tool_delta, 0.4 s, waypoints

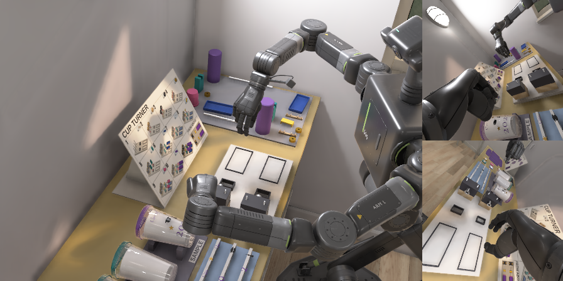R 181 1040 1350, -2 100 0, -52 -1 -85, 34, tips 15 23 124, 24 72 125, 6 72 125, -10 40 66, -22 39 59. L 44 984 961, 0 89 45, -6 45 -89, 0, tips 21 -44 80, 17 -48 124, 6 -43 75, -10 -40 67, -22 -39 60. Base. Camera 2029, 3 63 77, 100 -6 0

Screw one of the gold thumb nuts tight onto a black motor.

R443408506501501510505t500496501i500502500m500501501r500500500l500500500 L500500500t500500500i500500500m500500501r500500501l500500501 B500500500
